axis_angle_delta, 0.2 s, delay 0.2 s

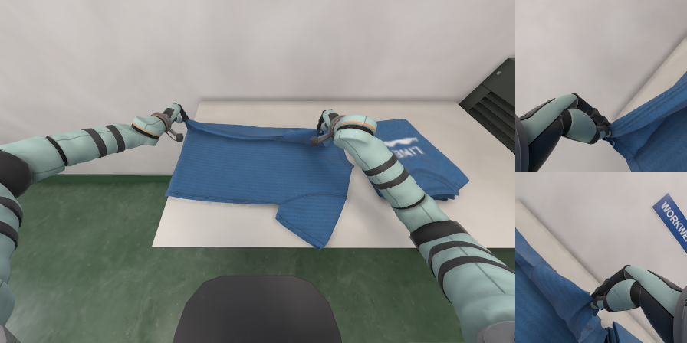R 617 -216 122, 39 -2 -92, 92 -4 39, 0, tips 13 34 106, 18 43 106, 3 40 106. L 728 287 82, 57 -9 -82, -81 14 -58, 0, tips 12 -35 104, 18 -41 105, 3 -40 105. Base. Head 0 45. Camera 162 0 518, 58 0 -82, 0 -100 0

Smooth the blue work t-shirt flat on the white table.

right position: -2.1 0.1 -4.7; rotation: 0.38 0.93 -0.01 1.1; thumb: 0.7 4.5 -3.1; index: -0.4 -2.9 -1.8; middle: 0.2 -1.6 -1.1
left position: -1.9 0.1 -2.5; rotation: 0.20 0.98 0.00 2.5; thumb: 0.8 -4.1 -3.0; index: -0.5 2.9 -1.9; middle: 0.1 1.5 -1.0
base: 0.0 0.0 0.0
head: 0.0 -0.1
